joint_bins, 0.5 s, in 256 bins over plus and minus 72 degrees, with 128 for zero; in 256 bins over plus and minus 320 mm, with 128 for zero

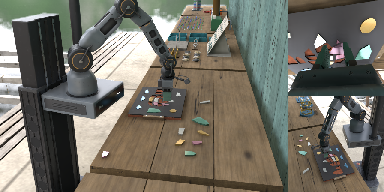R joints -36 39 111 -1 30 21, 400 250 878, 0 -1 -100, 27 -96 1, 36. Torso joints 554. Base. Camera 884 -1187 1506, -36 85 -38, 92 39 -2

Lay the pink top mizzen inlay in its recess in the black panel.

107 134 119 129 131 133 80 128 128 128 128
